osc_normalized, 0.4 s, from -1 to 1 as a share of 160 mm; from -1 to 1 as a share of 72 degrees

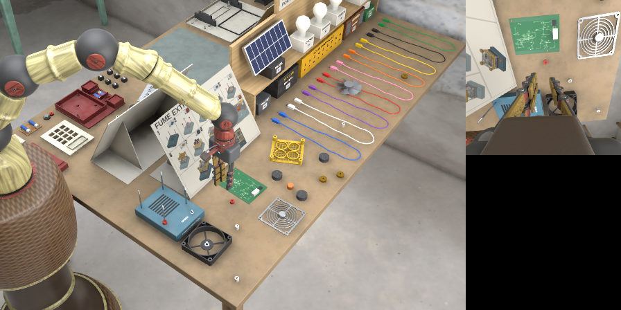R 620 -330 925, -1 0 -100, 21 -98 0, 28. Base. Camera -102 -1406 2323, 41 58 -70, 82 -58 0

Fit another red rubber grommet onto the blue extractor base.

[0.152, -0.024, -0.189, 0.005, -0.001, 0.066, 0.57, 0.000, 0.000, 0.000]
